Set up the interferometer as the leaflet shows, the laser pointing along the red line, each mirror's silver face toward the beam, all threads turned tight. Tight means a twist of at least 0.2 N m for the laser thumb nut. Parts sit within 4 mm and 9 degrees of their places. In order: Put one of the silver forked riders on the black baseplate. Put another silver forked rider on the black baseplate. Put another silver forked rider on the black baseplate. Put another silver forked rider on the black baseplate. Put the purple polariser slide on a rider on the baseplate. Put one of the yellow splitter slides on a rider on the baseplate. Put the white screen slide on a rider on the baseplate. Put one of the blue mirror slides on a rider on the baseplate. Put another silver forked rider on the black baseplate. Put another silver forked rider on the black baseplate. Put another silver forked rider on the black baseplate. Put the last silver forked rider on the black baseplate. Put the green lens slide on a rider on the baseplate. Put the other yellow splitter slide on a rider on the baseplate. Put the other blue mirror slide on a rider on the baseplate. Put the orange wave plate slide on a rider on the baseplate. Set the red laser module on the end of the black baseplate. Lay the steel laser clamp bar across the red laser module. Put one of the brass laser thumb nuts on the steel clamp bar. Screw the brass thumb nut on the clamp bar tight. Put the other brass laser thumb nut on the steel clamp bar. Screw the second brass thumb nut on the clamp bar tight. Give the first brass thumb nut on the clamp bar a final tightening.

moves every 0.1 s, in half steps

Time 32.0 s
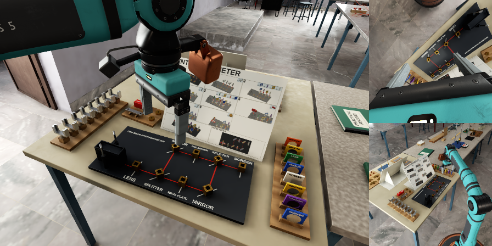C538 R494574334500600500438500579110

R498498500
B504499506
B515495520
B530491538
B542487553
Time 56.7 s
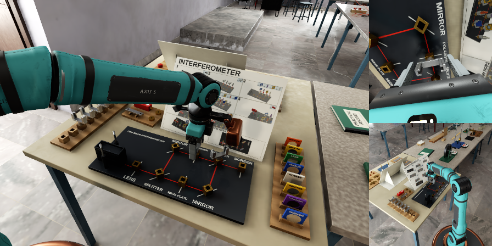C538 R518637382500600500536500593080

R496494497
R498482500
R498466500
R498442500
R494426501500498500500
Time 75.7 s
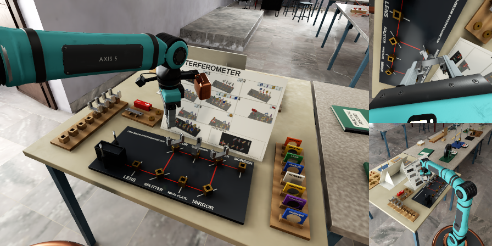C538 R496614392499600501475499597061

R633492442498538498500
R632494444498538498500
R632500444500538500500
R630504443500540500500
R630510443500540500500
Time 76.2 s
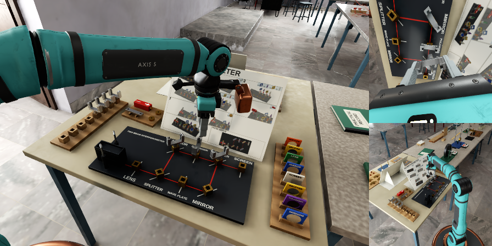C538 R523613381499600501503499600061

R630516443498540498500
R628526445498538498500
R624536446498536498500
R608548453498532500500
R581558464498524500500
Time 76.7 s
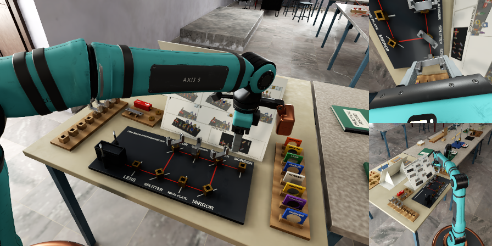C538 R549619370499600501529500596061

R550558478498516498500
R523548488500508498500
R507532497
R500516500
hold
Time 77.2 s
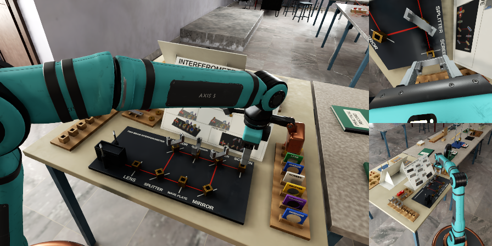C538 R556629368500600500536500593061

hold
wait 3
R496496501
R495496503
hold
hold
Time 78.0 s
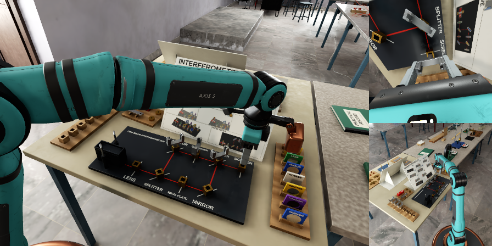C538 R555629368500600501535500593061

hold
R498502500
R498508500
R498514500
R498516500
R496518499
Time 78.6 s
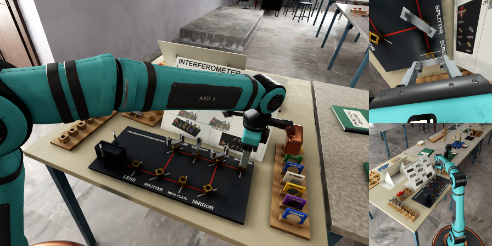C538 R556631368500600501535500593061

R496522499
R496526499
R496528501
R496520501
hold
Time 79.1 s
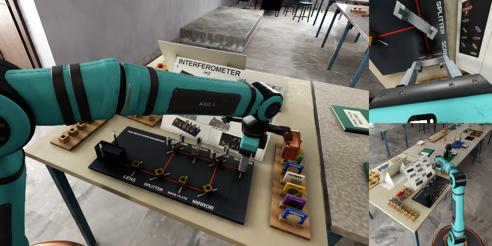C538 R556637368500600500536500593061

hold
hold
R496498501500500502517
hold
hold
hold
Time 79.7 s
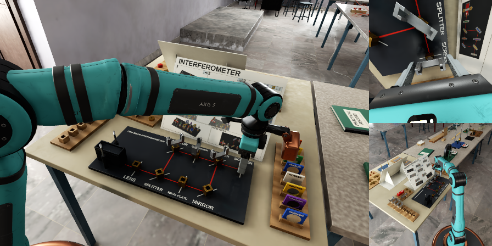C538 R555637368500600500535500594078

R498494500
R498484500
R498466500
R498444500
R499426496500504500500
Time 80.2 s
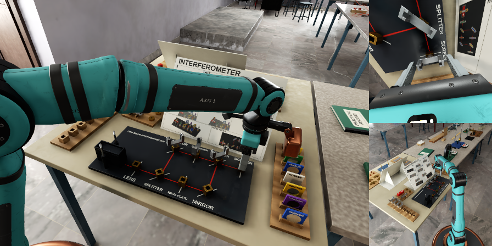C538 R555632368499600500536500593078

R512422480500522498500
R529430461500544500500
R542450443500566500500
R550468435500578500500
R549484432500582500500
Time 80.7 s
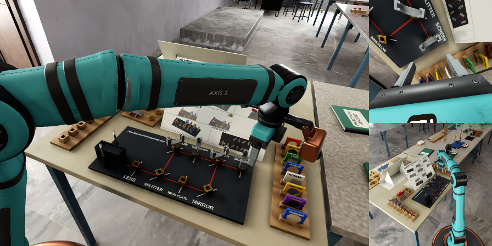C538 R563620359500600500567500574078

R548488434500584500500
R546496438500584500500
R547498440500586500500
R545500440500584500500
R546502436498584500500
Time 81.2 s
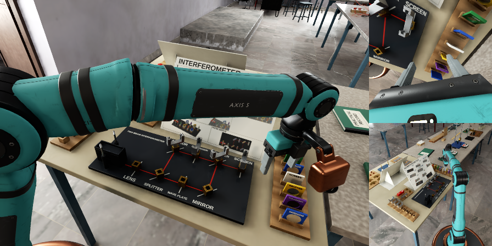C538 R573620347500600501597500523078

R548506434498584500500
R551512433498584500500
R547526438500576500500
R540536445500562500500
R526538464500540500500
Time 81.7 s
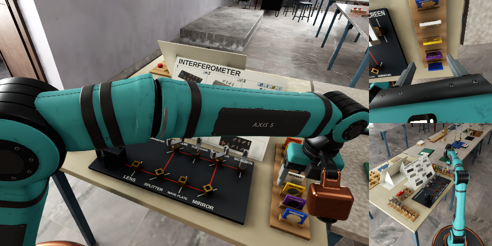C538 R583625334500600500595500470078

R512534480
R501518494
R496508499
R496500499500500500500
hold
hold
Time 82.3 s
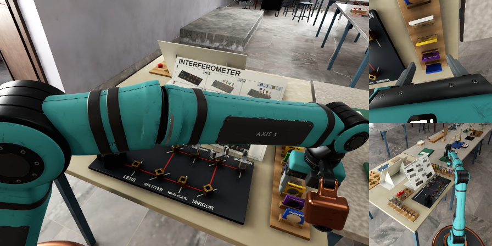C538 R584629333500600500594500465078

R498510500500500500490
R498524502
R498538502
R498542502
R498536500
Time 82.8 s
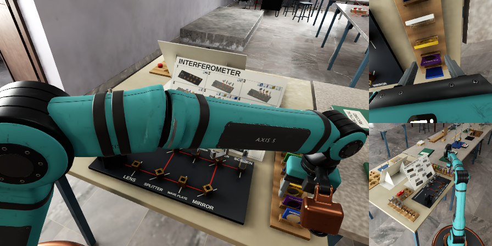C538 R584635333500600500594500465068

R498526500
hold
R498504500
hold
hold
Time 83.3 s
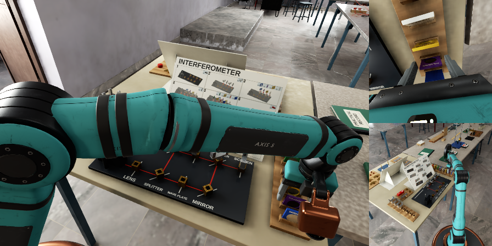C538 R584638333500600500594500465068

R498496500500500500460
R498496500500500500460
R498496500500500500460
R498496500500500500490
R498492500500500498490
R496482499500500498490
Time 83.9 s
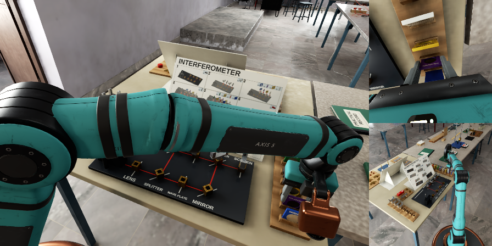C538 R584638333500600500594500465049

R496468499
R496452499500500500500
R486440509500492500500
R464432525500480500500
R435432548500464500500
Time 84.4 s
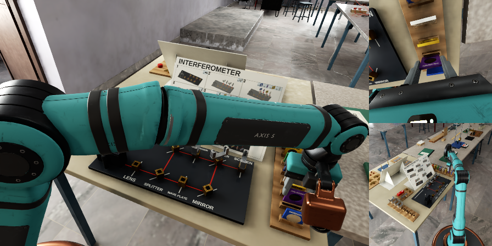C538 R582629334500600500595500468049

R411438565500448500500
R396450577500436500500
R387460583500426500500
R385466584500420500500
R385470584500414500500
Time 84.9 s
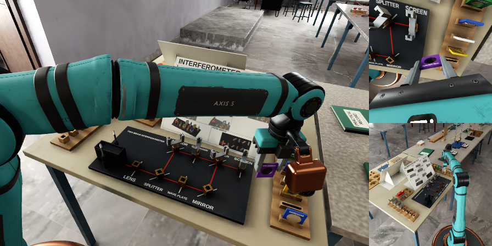C538 R562620349500600500599500512049

R387470583500412500500
R387470583500412500500
R386472585502412500500
R384474586502414500500
R384478586502420500500
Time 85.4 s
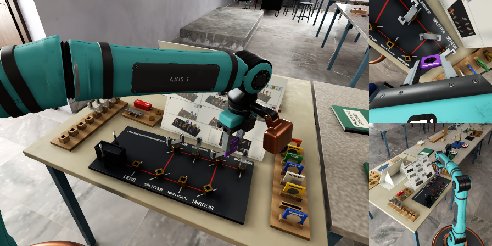C538 R539614366500600500573500568049

R382484586500426500500
R392496578500438500500
R409512567500452500500
R435524548502468500500
R464530527
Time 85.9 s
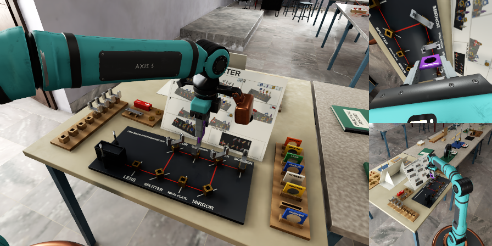C538 R519615381501600500538500592049

R484524509
hold
R498504500
R498498500500500500500
hold
hold
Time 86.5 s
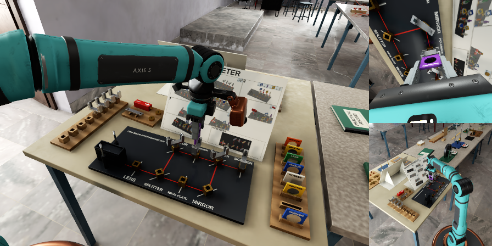C538 R517618382500600500536500593049

R498502500
R500508500
R500514500
R500518500
R498522498
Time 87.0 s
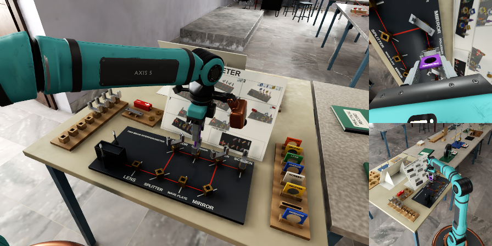C538 R518621383500600500536500593049

R496528497
R496532499
R498534500
R498524500
hold
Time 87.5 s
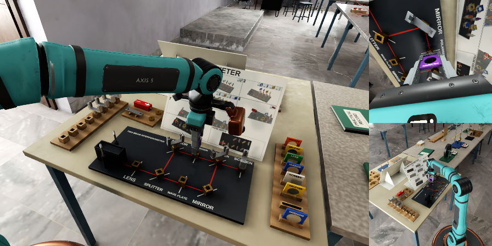C538 R518627382500600500536500593049

hold
hold
R498500500500500500519
hold
hold
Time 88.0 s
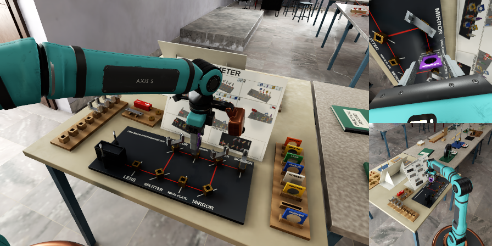C538 R518627382500600500536500593068

hold
R498490500
R498480500
R498462500
R498446500
R512436490500506500500
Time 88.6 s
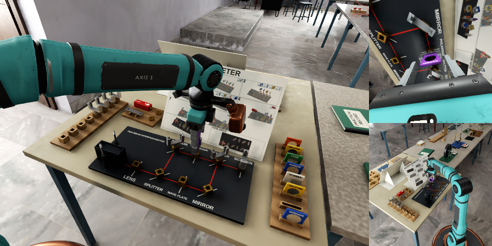C538 R518623382500600500536500593068

R538438475500520500500
R570452457500536500500
R598472443500552500500
R613488436500566500500
R619500431500576500500
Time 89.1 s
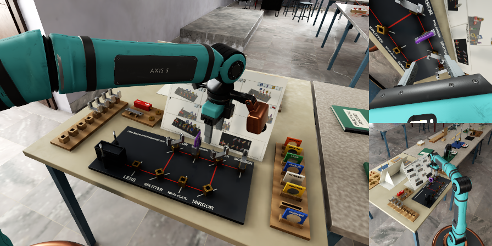C538 R532614375500600501558500581068

R619506431500582500500
R616508432498586500500
R614510434498586500500
R612510433498586500500
R612512433500586500500
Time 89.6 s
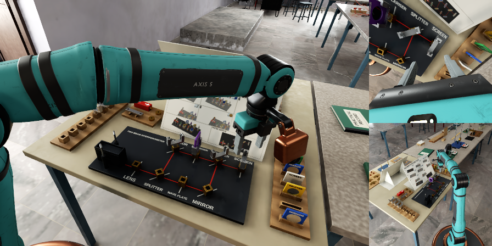C538 R556616361500600500594500534068

R614514432500584500500
R616520432500582500500
R618524433498574500500
R607532438498564498500
R586540448498548498500
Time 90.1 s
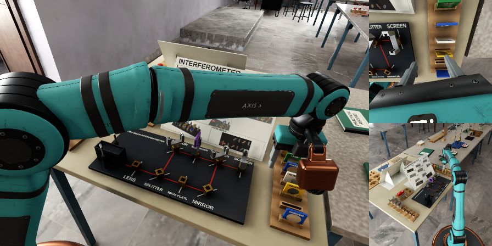C538 R580621348499600500598501479068

R556544465500532498500
R528540481500518500500
R510526492
R500514498
hold
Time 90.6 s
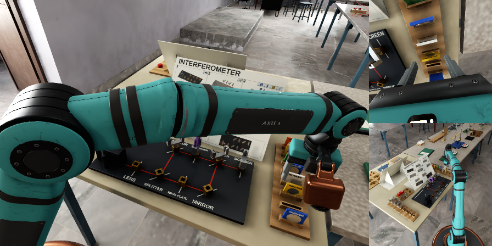C538 R588629343499600500593501464068

hold
hold
hold
R498510500
R500522500
R500538498
